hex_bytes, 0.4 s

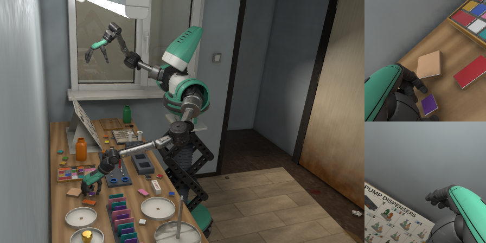R -477 411 1946, 0 100 0, -95 0 -33, 96, tips 15 -12 123, 21 106 124, 4 106 125, -13 107 122, -28 104 102. L -358 916 1316, 1 100 1, 96 -1 29, 26, tips 15 -18 124, 15 -76 126, 6 -43 75, -10 -40 66, -22 -39 60. Base. Camera 933, 3 36 93, 100 -9 0

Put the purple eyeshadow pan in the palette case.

800800800800800800000800800800800800800800800800800800800800800800804801817800800800BB9800800800800800800800800800800800800800800800800800800
